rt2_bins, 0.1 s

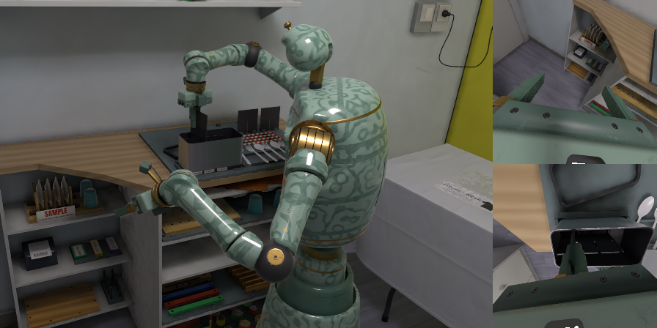R 488 -152 175, 0 1 -100, -67 -75 0, 3. L 535 299 92, 71 -41 -57, -49 -87 1, 110. Base. Camera 103 1429 782, 11 -90 -42, -99 -15 7

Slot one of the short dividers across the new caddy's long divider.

0 127 128 123 128 128 129 255 128 128 128 128 128 128 0 128 128 128
